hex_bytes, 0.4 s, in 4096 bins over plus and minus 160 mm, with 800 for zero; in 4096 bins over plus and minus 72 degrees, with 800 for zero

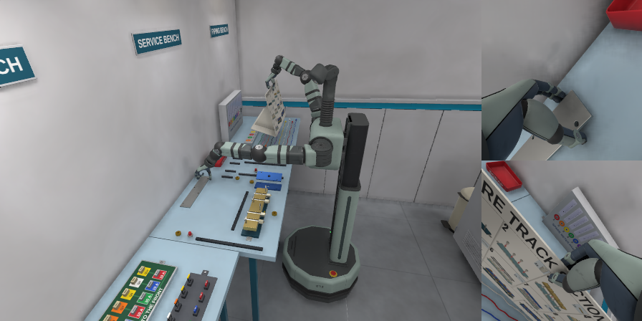R 198 457 1876, 24 97 -7, -94 25 25, 0, tips 13 32 104, 18 41 105, 3 43 105, -10 41 102. L -270 831 1327, -1 100 0, 97 1 -26, 64, tips 12 -1 105, 20 -77 105, 5 -78 105, -8 -34 56. Base. Camera 842, -3 48 88, 100 6 0

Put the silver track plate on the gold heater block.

800800800800800800FFF8008008008008008008008008008008008007FF80480580080080035F800800800800800800800800800800800800800800800
